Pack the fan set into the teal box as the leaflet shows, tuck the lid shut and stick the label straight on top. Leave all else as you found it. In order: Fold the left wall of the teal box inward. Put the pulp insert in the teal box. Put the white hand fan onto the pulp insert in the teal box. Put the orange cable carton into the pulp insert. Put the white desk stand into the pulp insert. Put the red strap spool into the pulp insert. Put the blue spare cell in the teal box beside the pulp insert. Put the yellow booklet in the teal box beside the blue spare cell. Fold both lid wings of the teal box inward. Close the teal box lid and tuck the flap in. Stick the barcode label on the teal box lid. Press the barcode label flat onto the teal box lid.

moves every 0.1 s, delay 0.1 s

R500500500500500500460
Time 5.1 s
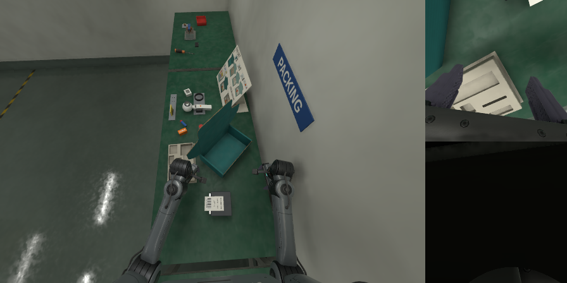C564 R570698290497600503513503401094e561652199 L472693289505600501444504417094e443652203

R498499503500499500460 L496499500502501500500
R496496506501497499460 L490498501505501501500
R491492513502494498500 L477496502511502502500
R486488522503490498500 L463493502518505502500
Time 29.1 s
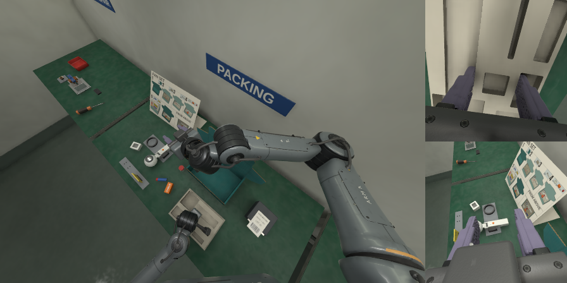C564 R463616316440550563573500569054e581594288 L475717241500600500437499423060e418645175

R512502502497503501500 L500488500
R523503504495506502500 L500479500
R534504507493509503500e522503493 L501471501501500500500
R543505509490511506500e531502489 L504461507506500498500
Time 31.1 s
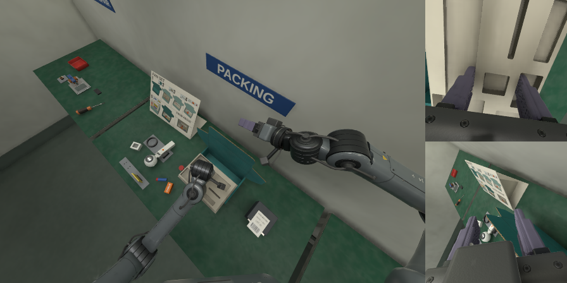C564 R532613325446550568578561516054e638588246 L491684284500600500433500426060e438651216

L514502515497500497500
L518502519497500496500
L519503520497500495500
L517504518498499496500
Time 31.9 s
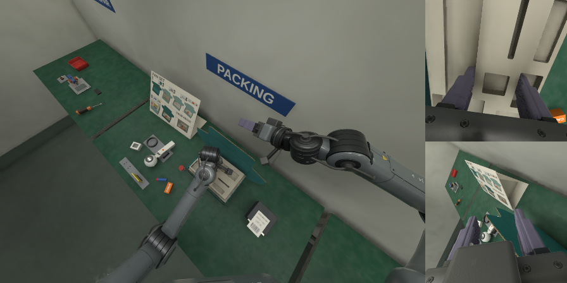C564 R532613325446550568578561516054e637588246 L503688297508599492434500425060e455648223

L499508503501500500500
L498507503
L496507503
L496507503
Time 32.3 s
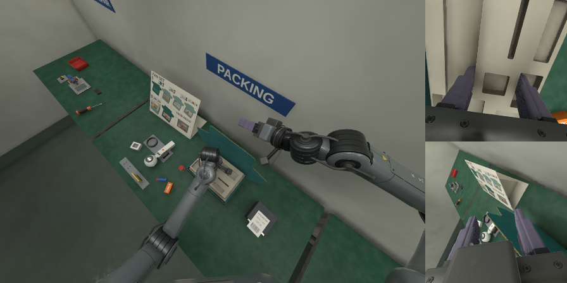C564 R532613325446550568578561516054e638588246 L502692298508599493433500425060e456648223

L497509502
L499512501501500501500
L500516500502500502500
L500518499502500503500
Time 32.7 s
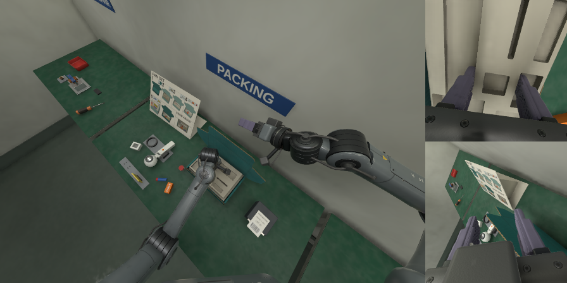C564 R532613325446550568578561516054e638588246 L501697299507600494433500426060e456648223

L501521498502500503500
L501522499503500502500
L501523499503500502500
L500522499502500503500
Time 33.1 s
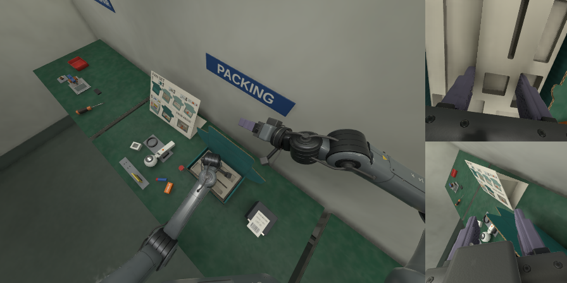C564 R532613325446550568578561516054e637588246 L502706298503600498433500426060e456649222

L500519499502499502500
L501516500502500501500
L501513499
L500509500500500500500
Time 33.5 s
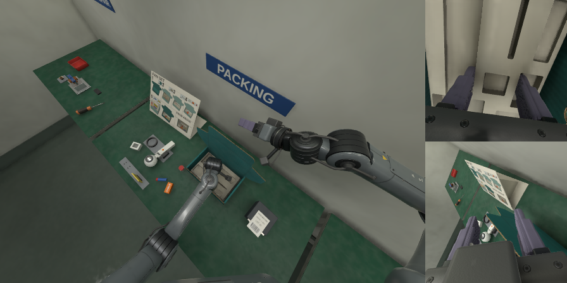C564 R532613325446550568578561516054e638588246 L502715298500600500433500425060e456649222

hold
L500501500
hold
hold
L500501500500500500512
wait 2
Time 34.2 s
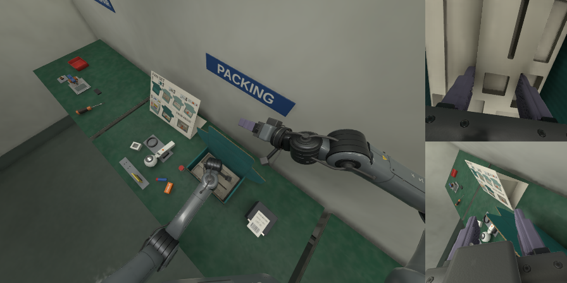C564 R532613325446550568578561517054e638588246 L502716298500600500434500425060e457648222

hold
hold
hold
L500497500
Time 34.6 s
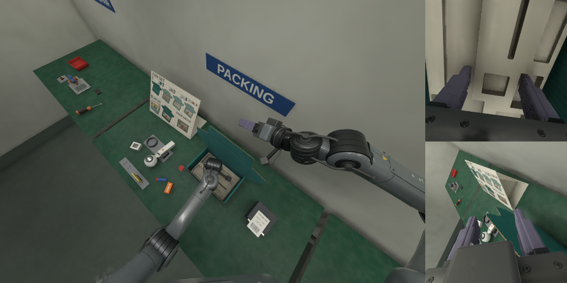C564 R532613325446550568578561516054e638588246 L502717298500600500434500425072e457648222

L500492500
L500484500
L500475500
L500469500
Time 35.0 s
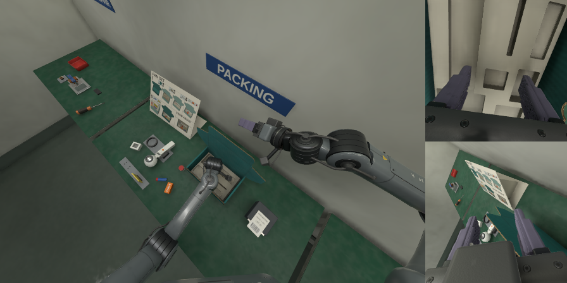C564 R532613325446550568578561517054e638588246 L502711298500600500434500425072e456649222

L500467500
L494465503502497499500
L484461509507493498500
L472462515512487497500
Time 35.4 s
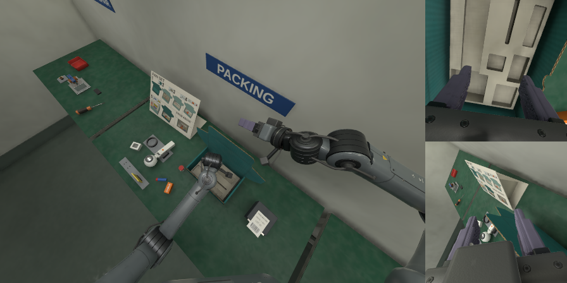C564 R532613325446550568578561517054e637588246 L500696299501600503436503423072e451649223

L462468520516482496500
L455474523517479494496
L452478524517478492500
L451480525516477491500
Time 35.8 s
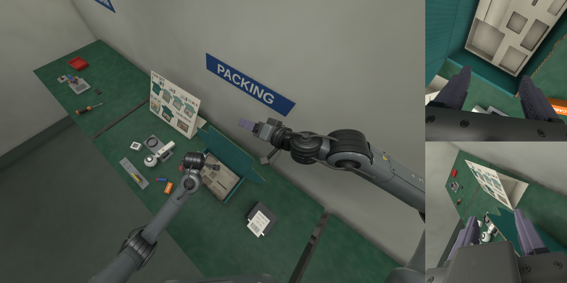C564 R532613325446550568578561517054e638588246 L483682308505596528461527412072e437650220

L450481525515477491500
L450482525512477491496
L449484525508476491500
L448487524503475492500
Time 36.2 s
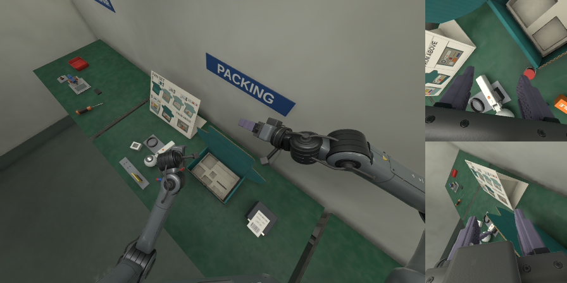C564 R532613325446550568578561516054e638588246 L460673319505588548499548412064e438652212

L447489523497474493500
L447492523494474493500
L447497522492474492500
L450505519493475488497
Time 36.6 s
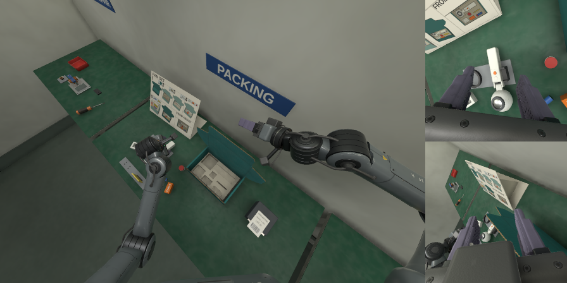C564 R532613325446550568578561517054e638588245 L437669329497590544538542418064e436650222

L451513517497477483500
L461524512498482483500
L474532508498487486500
L485530505498493491500
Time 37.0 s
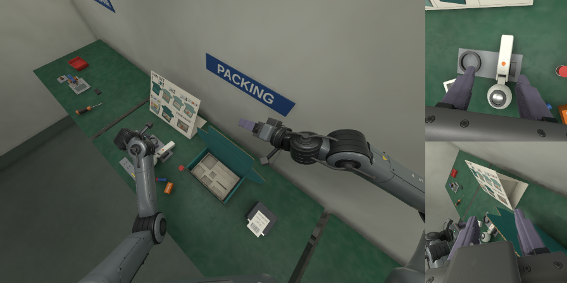C564 R532613325446550568578561516054e637588246 L417677336507592538570523433061e446645236

L495522501497497496500
L499513500498499499500
hold
hold
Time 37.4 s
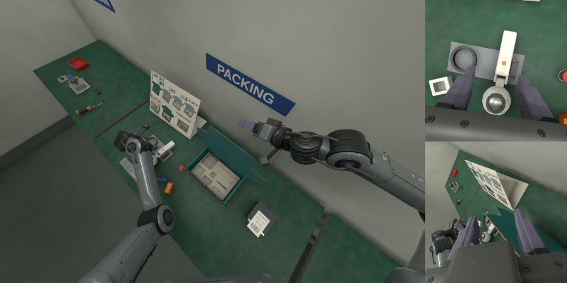C564 R532613325446550568578561516054e638588246 L415685337511593536575516436061e451642242

hold
hold
L501504500498500501500
L501510500496500501500
L502519501492500502500
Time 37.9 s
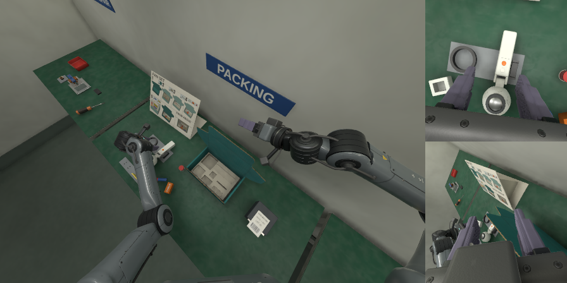C564 R532613325446550568578561517054e638588246 L415686337510593535575516435061e451642242

L502526501489500503500e482497508
L503533501486499504500
L503537500484499505500
L502535501486500505500
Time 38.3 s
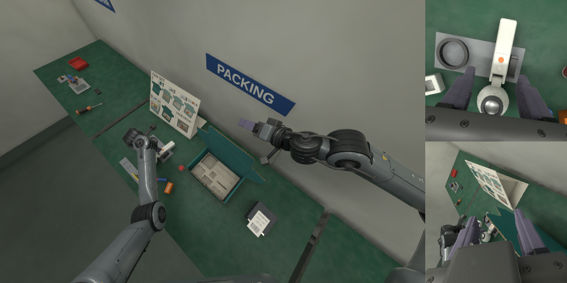C564 R532613325446550568578561516054e638588246 L416697337506598519575508434061e444640246

L501531500489500504500
L501527499493500502500
L501523500496500501500
L501517500
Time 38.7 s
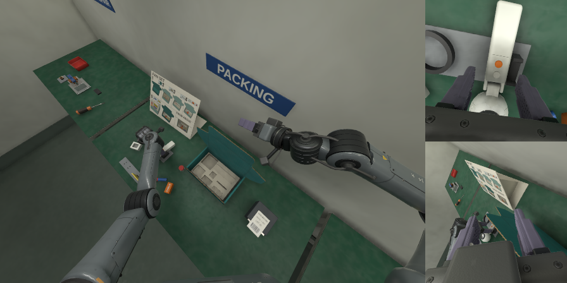C564 R532613325446550568578561516054e638588246 L417711337500600501574501433061e441633256

L500512500
L500507500
hold
hold
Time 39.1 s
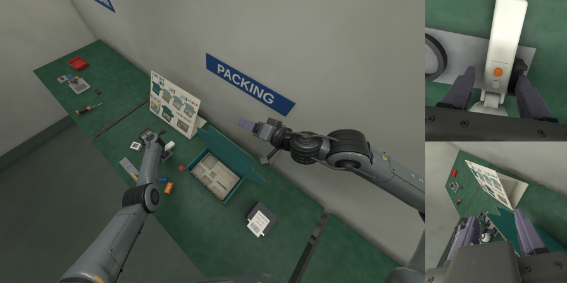C564 R532613325446550568578561516054e638588246 L417717337500600500574500433061e440630259

L500500500500500500492
hold
L500500500
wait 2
L500500500500500500492
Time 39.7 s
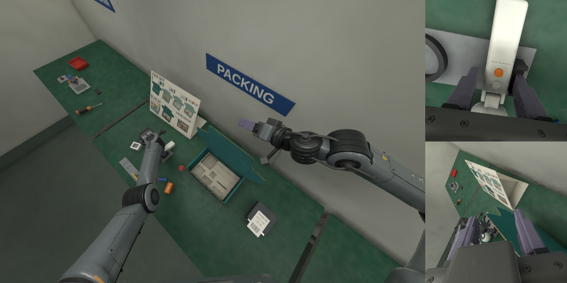C564 R532613325446550568578561517054e638588246 L417717337500600500574500433053e440630259

hold
L500500500500500500492
hold
L500500500500500500492
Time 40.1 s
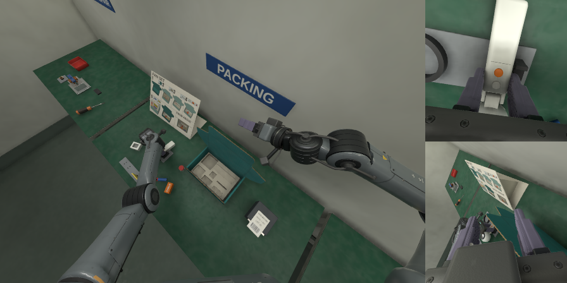C564 R532613325446550568578561516054e638588246 L417717337500600500574500433037e440630259

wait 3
L500500500500500500492
hold
hold
L500496500
L500491500
L500485500
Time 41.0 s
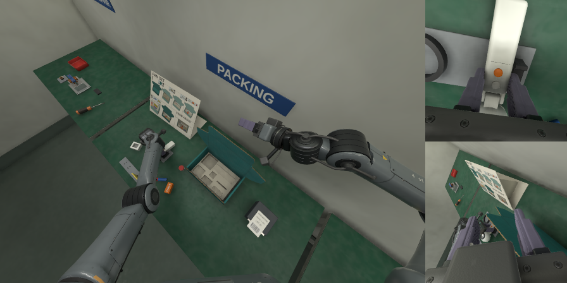C564 R532613325446550568578561516054e638588246 L417716337500600500574500433036e440631259

L500481500
L500482500
L500486501
L500493500
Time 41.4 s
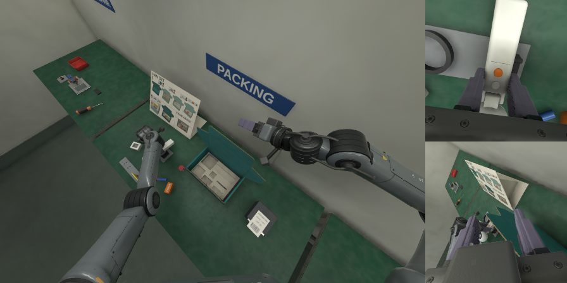C564 R532613325446550568578561517054e638588246 L417709337500600500575500433036e441632257

hold
hold
hold
L496496498501503500500
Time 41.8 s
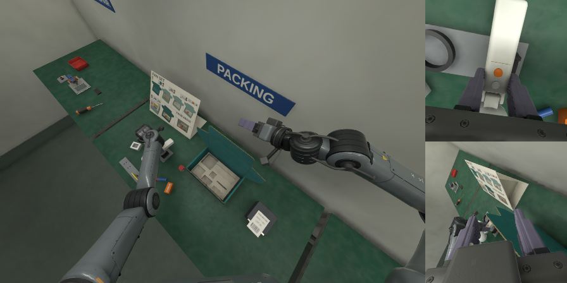C564 R532613325446550568578561516054e638588246 L417708337500600500574500433036e440633256

L492491494503507500500
L487485486507512501500
L484478479509517502500
L485472469511522505500
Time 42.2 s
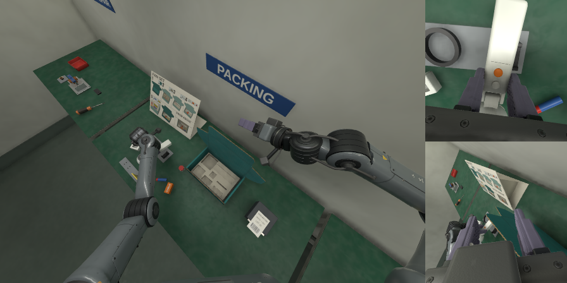C564 R532613325446550568578561517054e637588246 L413702333500600508564506424036e439638249

L487466463513524509500
L493466457512522513500
L498467457511519515500
L502470460509516515500
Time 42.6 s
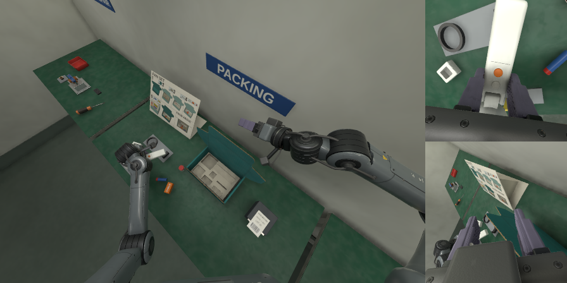C564 R532613325446550568578561517054e638588246 L408688315490596527532529410036e435650222

L504475466507512514500
L504483476505508510500
L503490486503505506500
L502496495502502503500
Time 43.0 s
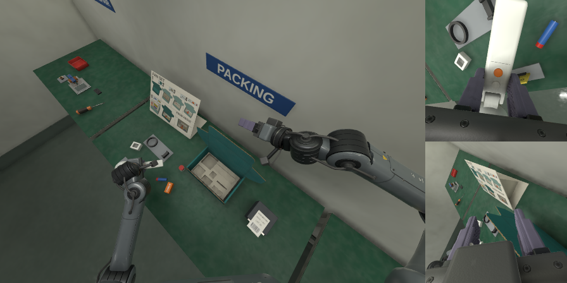C564 R532613325446550568578561517054e638588246 L410678302479590539510542410036e424651198

L500499499
hold
hold
hold
B498500494
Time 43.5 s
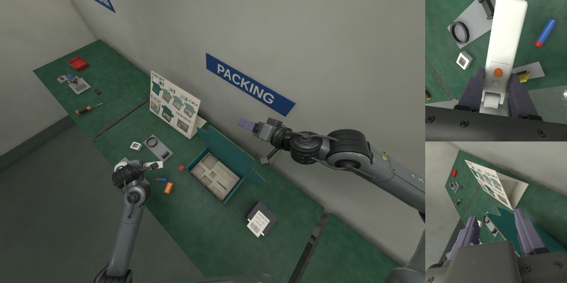C564 R532613325446550568578561516054e638588246 L410678301478589541509543410036e422650195

B496501484
B493503473
B491504462
B489506452
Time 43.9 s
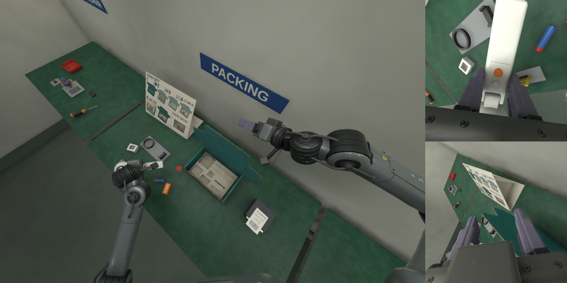C564 R532613325446550568578561516054e637588246 L410678301478589541509543410036e422650195

B487507444
B486507438
B485508432
B483508427
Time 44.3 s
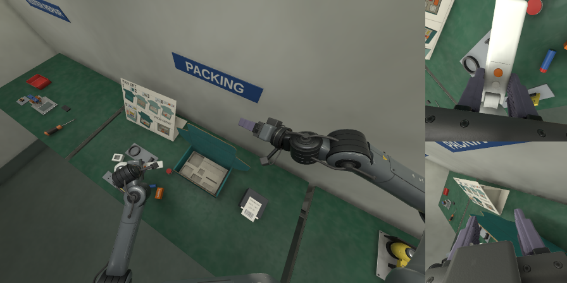C564 R532613325446550568578561516054e638588246 L410678301478589540509543410036e422650195

B483509424
B483509424
B483509425
B483509427
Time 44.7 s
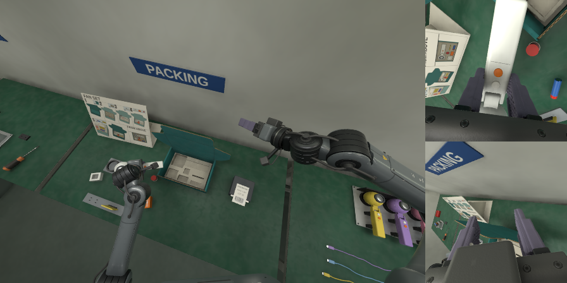C564 R532613325446550568578561517054e638588246 L410678301478589540509543410036e422650195

B484508432
B486507438
B488506445
B490505454
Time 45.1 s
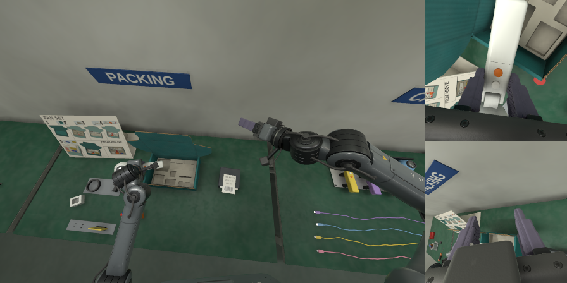C564 R532613325446550568578561517054e638588246 L410678301478589540509543410036e422650195

B491504463
B493503473
B496502484
hold
